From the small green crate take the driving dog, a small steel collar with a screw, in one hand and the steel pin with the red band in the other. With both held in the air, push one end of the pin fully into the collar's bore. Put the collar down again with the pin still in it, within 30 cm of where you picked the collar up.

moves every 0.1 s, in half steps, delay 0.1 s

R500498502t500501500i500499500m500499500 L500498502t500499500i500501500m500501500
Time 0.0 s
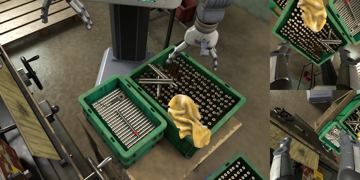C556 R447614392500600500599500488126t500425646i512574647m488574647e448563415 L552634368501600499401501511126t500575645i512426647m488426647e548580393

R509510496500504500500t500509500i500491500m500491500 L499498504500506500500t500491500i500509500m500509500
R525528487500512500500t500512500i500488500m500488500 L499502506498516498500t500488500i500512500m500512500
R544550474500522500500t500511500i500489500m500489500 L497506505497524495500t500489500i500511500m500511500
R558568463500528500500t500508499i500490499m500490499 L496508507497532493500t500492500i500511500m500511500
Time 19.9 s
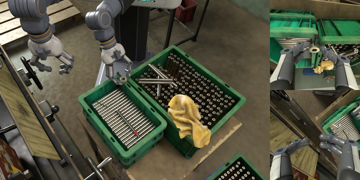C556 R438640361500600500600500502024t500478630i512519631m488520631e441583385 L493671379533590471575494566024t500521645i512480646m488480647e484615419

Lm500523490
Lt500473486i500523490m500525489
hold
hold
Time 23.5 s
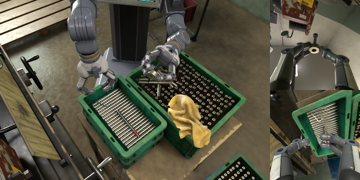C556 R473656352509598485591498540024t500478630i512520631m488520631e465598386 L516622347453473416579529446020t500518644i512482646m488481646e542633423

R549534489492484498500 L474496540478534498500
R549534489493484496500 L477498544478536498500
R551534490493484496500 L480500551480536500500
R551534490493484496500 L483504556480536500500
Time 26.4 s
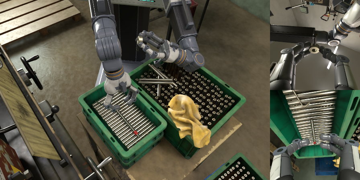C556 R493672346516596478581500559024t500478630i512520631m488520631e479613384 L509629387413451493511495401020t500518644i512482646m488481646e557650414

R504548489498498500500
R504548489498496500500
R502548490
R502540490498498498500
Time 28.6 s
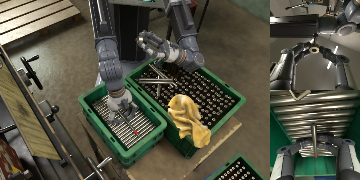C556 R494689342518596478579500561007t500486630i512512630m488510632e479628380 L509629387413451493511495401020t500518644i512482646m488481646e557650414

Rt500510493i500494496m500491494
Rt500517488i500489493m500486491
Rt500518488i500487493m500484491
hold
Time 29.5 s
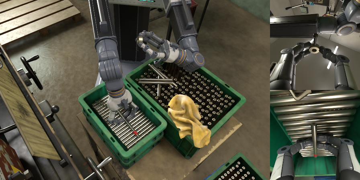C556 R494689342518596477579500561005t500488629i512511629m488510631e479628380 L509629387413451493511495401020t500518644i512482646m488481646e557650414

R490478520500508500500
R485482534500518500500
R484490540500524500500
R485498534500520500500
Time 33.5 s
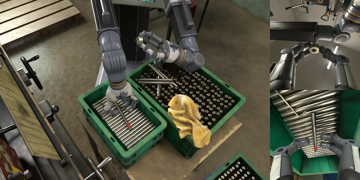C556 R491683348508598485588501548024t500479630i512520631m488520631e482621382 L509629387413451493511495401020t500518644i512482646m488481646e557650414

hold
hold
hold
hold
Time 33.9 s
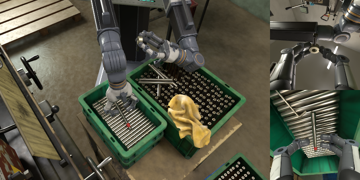C556 R491683348508598485588501548024t500479630i512520631m488520631e482621382 L509629387413451493511495401020t500518644i512482646m488481646e557650414

hold
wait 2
R500512500
R502524498
R502526498
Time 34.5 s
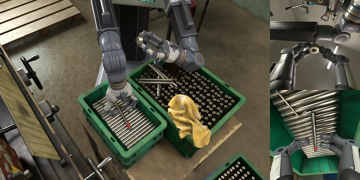C556 R491685347508599485588501548024t500479630i512520631m488520631e482623381 L509629387413451493511495401020t500518644i512482646m488481646e557650414

R502518500
R500514500
R500512500
R500508500
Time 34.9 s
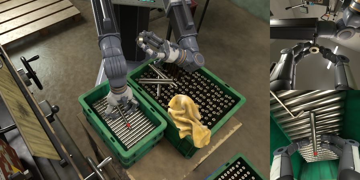C556 R492689347508598485588501548024t500479630i512520631m488520631e482626381 L509629387413451493511495401020t500518644i512482646m488481646e557650414

hold
hold
hold
Ri500502502
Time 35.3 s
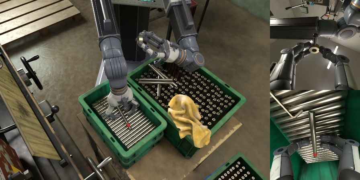C556 R492689347508598485588500548023t500479630i512519629m488520631e483627381 L509629387413451493511495401020t500518644i512482646m488481646e557650414

hold
hold
Rt500504500i500498502m500495500
Rt500505500i500497502
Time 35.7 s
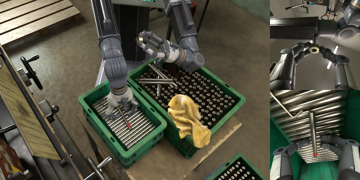C556 R492689347508599485588500548023t500479630i512519629m488520631e483627381 L509629387413451493511495401020t500518644i512482646m488481646e557650414

Rm500494500
Rt500504500i500496502m500494500
Rt500503500i500496501m500494499
Rt500503500m500494500
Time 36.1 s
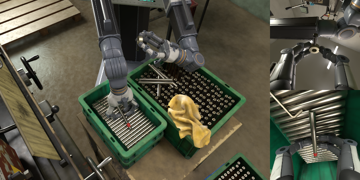C556 R492689347508599485588500548014t500484630i512515629m488514631e483627381 L509629387413451493511495401020t500518644i512482646m488481646e557650414

Rt500503500i500496502m500494500
Rt500499500i500497502m500500499
Ri500496501m500501499
Rt500504497i500499500m500496498
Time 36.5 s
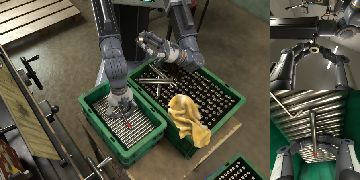C556 R492689347508598485588500548009t500485631i512511630m488510631e483627381 L509629387413451493511495401020t500518644i512482646m488481646e557650414

Rt500513492i500495497m500489495
Rt500519487i500490493m500485491
Rt500519487i500488492m500484490
Rt500518488i500487493
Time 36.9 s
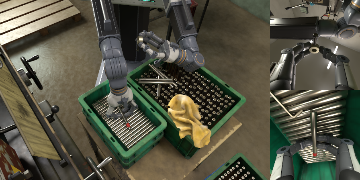C556 R492690347508598485588501548005t500487629i512510629m488509630e483627381 L509629387413451493511495401020t500518644i512482646m488481646e557650414

Rm500483490
hold
hold
hold
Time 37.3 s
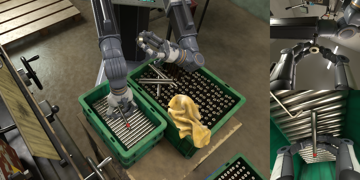C556 R492690347508598484588501548005t500488629i512510629m488509631e483627381 L509629387413451493511495401020t500518644i512482646m488481646e557650414

hold
hold
Lt500474488m500526487
hold
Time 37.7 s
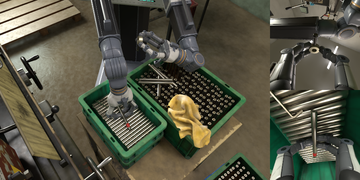C556 R492690347508598484588501548005t500488629i512510629m488509631e483627381 L509629387413451493511495401020t500518644i512482646m488481646e557650414

hold
hold
hold
hold
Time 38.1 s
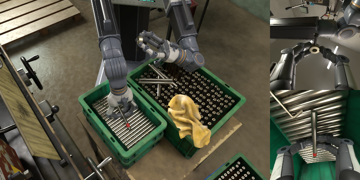C556 R492690347508598484588501548005t500488629i512510629m488509631e483627381 L509629387413451493511495401020t500519645i512483645m488482645e557650414

R497474504
R497446505t500517489m500483489
R496424507
R498416510
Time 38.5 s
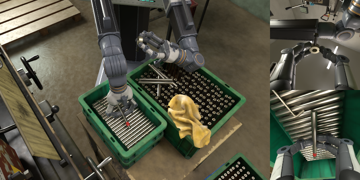C556 R492685347508599485588501548005t500488629i512510629m488509631e482623381 L509629387413451493511495401020t500519645i512483645m488482645e557650414

R502412513500492500500
R507410518500482502500
R512408523501472504500 Lt500473487m500524489
R517404528501464504500
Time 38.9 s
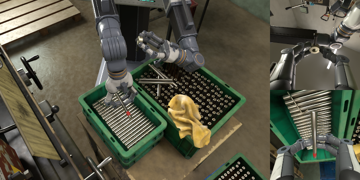C556 R492666350508599485584501555005t500488629i512510629m488509631e483604384 L509629387413451493511495401020t500519645i512483645m488482645e557650414

R519404528501460504500
R518404530501460506500i500487492m500482488
R518404530501462506500
R518404530501462506500
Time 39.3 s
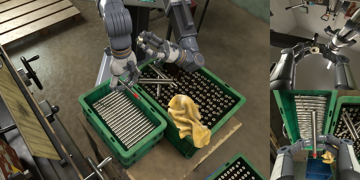C556 R496649354508599488568504573005t500488629i512510629m488509631e485592387 L509629387413451493511495401020t500519645i512483645m488482645e557650414

R520410533501460506500
R525416538501460506500
R532428545501460504500
R536440552501462504500
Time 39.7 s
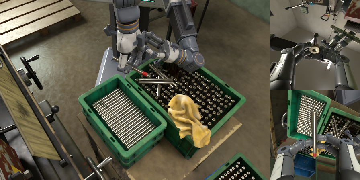C556 R501629362507599490541506591005t500488629i512510629m488509631e491573393 L509629387413451493511495401020t500519645i512483645m488482645e557650414

R545454562501462506500
R551464571501462506500
R554474576503462507500
R554480576501462504500
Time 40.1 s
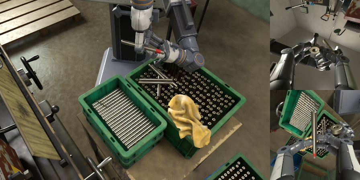C556 R511621375505600493515507599005t500488629i512510629m488509631e501567404 L509629387413451493511495401020t500519645i512483645m488482645e557650414

R551486571501464504500
R547494562501468504500
R540504543502480502500
R534514523
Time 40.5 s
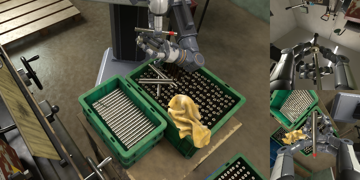C556 R521619388503600494490506599005t500488629i512510629m488509631e509567414 L509629387413451493511495401020t500519645i512483645m488482645e557650414

R529522510500498500500t500516490m500482487
R525524505
R516516503
hold
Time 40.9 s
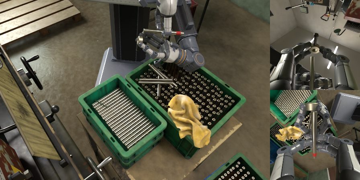C556 R526624390503600494489506599005t500487629i512510629m488509631e513570415 L509629387413451493511495401020t500519645i512483645m488482645e557650414

hold
hold
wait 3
R496506499500498502500
R493516496
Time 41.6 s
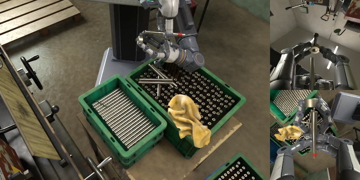C556 R527625390503600494488506599005t500487629i512510629m488509631e514571414 L509629387413451493511495401020t500519645i512483645m488482645e557650414

R491522496501498504500
R491522496501498504500
R495518497
R496514499
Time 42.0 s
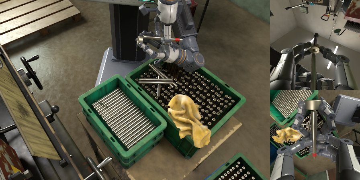C556 R526630388500600495487505599005t500487629i512510629m488509631e514576413 L509629387413451493511495401020t500519645i512483645m488482645e557650414

R498512502
R498512502
hold
hold
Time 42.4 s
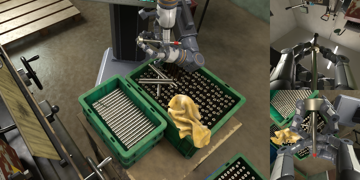C556 R525633388500600495487505599005t500487629i512510629m488509631e514578413 L509629387413451493511495401020t500519645i512483645m488482645e557650414

hold
Rm500482486
Lt500472486m500523490
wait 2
R497498504
R495498503
R493498503
